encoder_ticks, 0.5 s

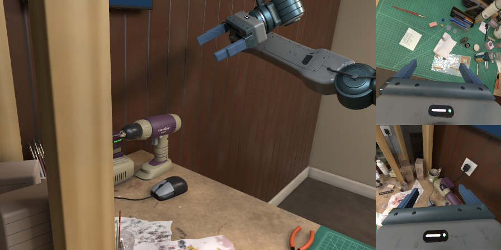R joints 35 106 137 65 -91 -118, 418 -505 385, 69 -54 -47, -51 -84 21, 104. L joints 18 105 136 -85 66 63, 434 381 238, 51 -9 -85, 21 -95 22, 110. Torso joints 708. Camera 1069 -53 463, -74 -58 -33, -63 78 5
2446,3257,3609,2788,1013,706,104,2251,3248,3597,1075,2801,2768,110,708

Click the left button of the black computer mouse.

2228,3218,3574,2691,1077,921,3,2255,3241,3598,1073,2809,2768,110,708
